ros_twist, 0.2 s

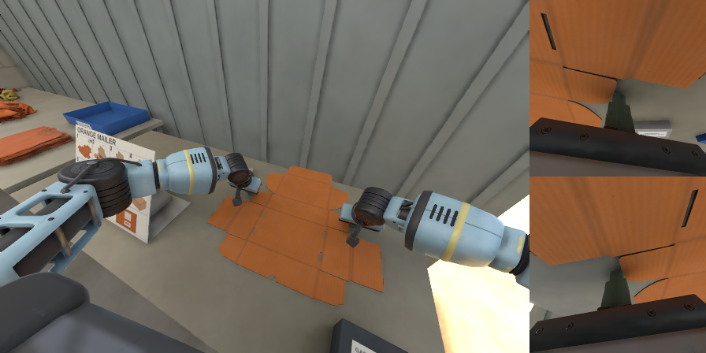R 630 -165 16, 42 -7 -90, 11 99 -3, 0. L 673 224 18, 42 -3 -91, 11 99 2, 0. Base. Camera 198 24 533, 73 22 -64, 28 -96 0

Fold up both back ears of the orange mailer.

right_twist: {linear: {x: 0.002, y: 0.004, z: 0.047}, angular: {x: 0.00, y: 0.00, z: 0.00}}
right_gripper: {position: 0.000}
left_twist: {linear: {x: 0.002, y: -0.004, z: 0.048}, angular: {x: 0.00, y: 0.00, z: 0.00}}
left_gripper: {position: 0.000}
cmd_vel: {linear: {x: 0.000, y: 0.000}, angular: {z: 0.00}}
